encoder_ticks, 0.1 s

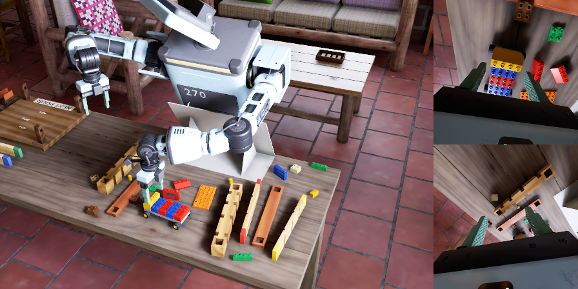R joints 148 69 -108 123 107 -97 -10, 385 -335 310, 1 -2 -100, -88 47 -2, 75. L joints 101 4 -90 72 79 -85 -26, 523 -27 94, 1 0 -100, -100 6 -1, 75. Torso joints 441. Base. Camera 1609 740 1244, -74 -34 -58, -41 91 -2
3733,2838,822,3443,3269,939,1933,75,3202,2095,1021,2864,2952,1078,1758,75,441,0,0,2048

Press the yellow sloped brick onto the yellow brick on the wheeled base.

3732,2838,822,3443,3268,939,1934,75,3202,2096,1021,2865,2953,1078,1758,35,441,0,0,2048
